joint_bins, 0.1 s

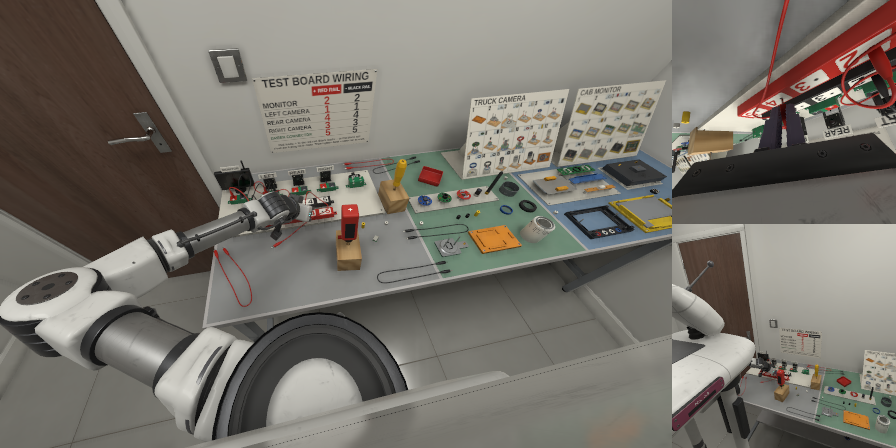R joints -67 90 109 119 -55 -37 -38, 771 -13 63, 57 -34 -75, 52 86 0, 8. Torso joints 669. Base. Head -11 52. Camera 244 -15 653, 60 -12 -79, -20 -98 0

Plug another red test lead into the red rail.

128 127 129 127 129 128 128 0 128 128 128 128 128 128
